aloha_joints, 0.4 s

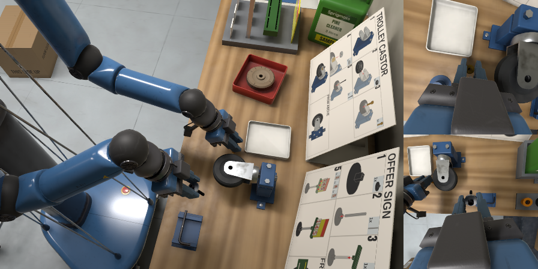R joints -22 3 117 -6 -90 10, 512 -65 200, 49 9 -87, 18 -98 0, 29. L joints -10 6 84 -7 -55 12, 594 150 52, 58 0 -82, 1 -100 1, 21. Torso joints 845. Base. Camera 615 -342 962, -13 48 -87, 98 21 -3
[-0.168, 0.100, 1.471, -0.118, -0.964, 0.214, 0.22, -0.384, 0.045, 2.044, -0.101, -1.574, 0.179, 0.31, 0.845, 0.000, 0.000, 0.000]

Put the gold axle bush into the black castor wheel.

[-0.179, 0.096, 1.546, -0.119, -1.038, 0.216, 0.00, -0.384, 0.044, 2.046, -0.101, -1.574, 0.179, 0.00, 0.845, 0.000, 0.000, 0.000]
